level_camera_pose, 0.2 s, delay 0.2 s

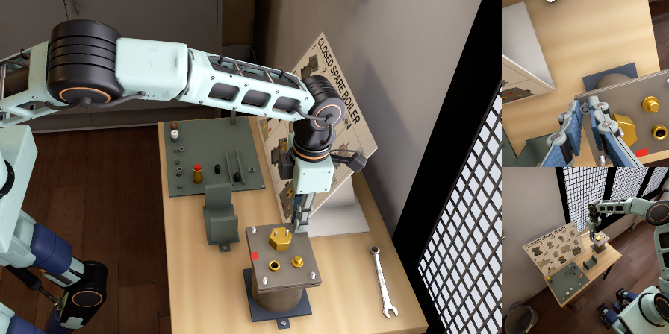R 132 798 669, 0 100 -1, 14 -1 -99, 12. Base. Camera 1735, 3 70 71, 100 -5 0
R533699417500600499514499401012 B500500500

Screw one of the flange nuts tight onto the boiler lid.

R533699417501600499434500425000
